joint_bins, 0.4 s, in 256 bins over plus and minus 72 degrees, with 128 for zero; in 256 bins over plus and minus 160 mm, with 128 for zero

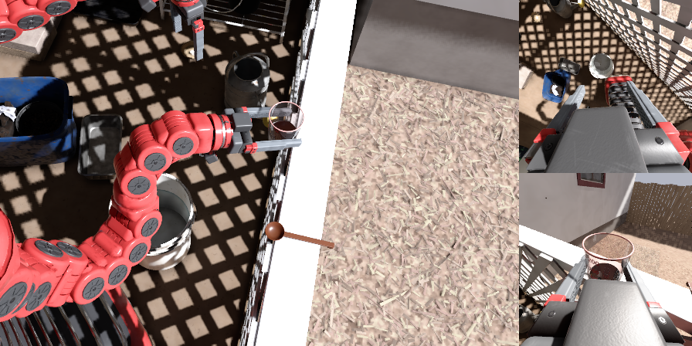R joints -24 9 9 33 -28 -31 25, 709 -142 1297, 92 -32 -24, -33 -94 -1, 62. L joints 47 37 -29 5 21 -40 20, 655 170 1273, 0 0 -100, 0 -100 0, 80. Torso joints 863. Camera 284 -531 2230, 30 32 -90, 83 -56 8

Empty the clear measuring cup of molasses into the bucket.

123 121 123 131 137 134 123 186 128 128 128 128 128 128 128 255 128
